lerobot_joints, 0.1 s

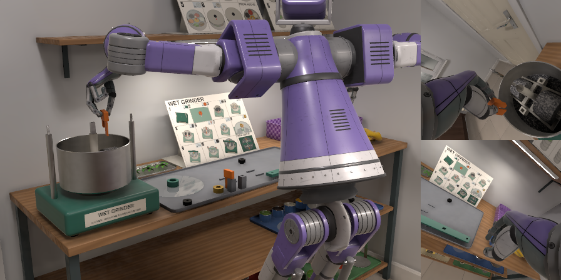R joints 98 106 -81 121 86 -50 9, 378 -423 292, 0 0 -100, 99 15 0, 16, tips 15 31 124, 23 62 126, 7 62 125, -10 40 66. L joints 76 101 -52 119 65 -115 97, 270 533 340, -27 -2 -96, 0 -100 2, 8, tips 16 -35 124, 23 -59 126, 6 -58 126, -10 -43 56. Torso joints 480. Base. Camera -1098 742 610, 90 -36 -26, -37 -93 0
{"right_j1.pos": 98.2, "right_j2.pos": 105.7, "right_j3.pos": -81.4, "right_j4.pos": 120.8, "right_j5.pos": 85.7, "right_j6.pos": -49.7, "right_j7.pos": 9.2, "right_grip.pos": 17, "right_thumb_x.pos": 15.1, "right_thumb_y.pos": 31.0, "right_thumb_z.pos": 124.2, "right_index_x.pos": 23.3, "right_index_y.pos": 62.0, "right_index_z.pos": 125.5, "right_middle_x.pos": 6.8, "right_middle_y.pos": 62.4, "right_middle_z.pos": 125.0, "right_ring_x.pos": -9.9, "right_ring_y.pos": 40.3, "right_ring_z.pos": 66.1, "left_j1.pos": 76.1, "left_j2.pos": 100.5, "left_j3.pos": -52.3, "left_j4.pos": 118.5, "left_j5.pos": 65.5, "left_j6.pos": -114.9, "left_j7.pos": 97.3, "left_grip.pos": 9, "left_thumb_x.pos": 15.6, "left_thumb_y.pos": -34.8, "left_thumb_z.pos": 124.2, "left_index_x.pos": 23.0, "left_index_y.pos": -59.0, "left_index_z.pos": 125.5, "left_middle_x.pos": 6.4, "left_middle_y.pos": -57.5, "left_middle_z.pos": 126.0, "left_ring_x.pos": -10.0, "left_ring_y.pos": -43.0, "left_ring_z.pos": 55.8, "t1.pos": 480.2, "forward.pos": 0.0, "left.pos": 0.0, "turn_left.pos": 0.0}

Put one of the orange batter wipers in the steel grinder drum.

{"right_j1.pos": 98.3, "right_j2.pos": 105.8, "right_j3.pos": -81.2, "right_j4.pos": 120.9, "right_j5.pos": 85.9, "right_j6.pos": -49.9, "right_j7.pos": 9.1, "right_grip.pos": 17, "right_thumb_x.pos": 15.1, "right_thumb_y.pos": 30.6, "right_thumb_z.pos": 124.5, "right_index_x.pos": 23.3, "right_index_y.pos": 62.0, "right_index_z.pos": 125.5, "right_middle_x.pos": 6.9, "right_middle_y.pos": 61.9, "right_middle_z.pos": 124.9, "right_ring_x.pos": -9.9, "right_ring_y.pos": 40.3, "right_ring_z.pos": 65.5, "left_j1.pos": 64.6, "left_j2.pos": 98.8, "left_j3.pos": -47.3, "left_j4.pos": 113.7, "left_j5.pos": 68.3, "left_j6.pos": -114.7, "left_j7.pos": 109.1, "left_grip.pos": 0, "left_thumb_x.pos": 17.1, "left_thumb_y.pos": -56.4, "left_thumb_z.pos": 115.8, "left_index_x.pos": 21.7, "left_index_y.pos": -48.1, "left_index_z.pos": 121.7, "left_middle_x.pos": 5.5, "left_middle_y.pos": -45.0, "left_middle_z.pos": 120.1, "left_ring_x.pos": -9.9, "left_ring_y.pos": -43.1, "left_ring_z.pos": 55.9, "t1.pos": 479.3, "forward.pos": 0.1, "left.pos": -0.1, "turn_left.pos": 0.0}
